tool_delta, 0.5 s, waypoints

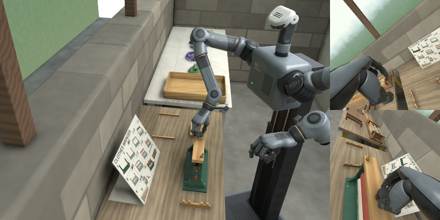R 210 965 1305, 0 100 0, -75 0 -66, 29, tips 17 24 123, 26 70 124, 6 69 124, -14 43 56. L 357 715 825, -28 96 -2, 96 28 5, 26, tips 16 -18 124, 26 -75 125, 6 -44 75, -13 -40 67. Base. Camera 1225, 1 53 85, 100 -2 0

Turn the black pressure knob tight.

R499500500501500610485t503527491i499485496m500487495r500500500 L500500500500500500499t500500500i500500500m500500500r500500500
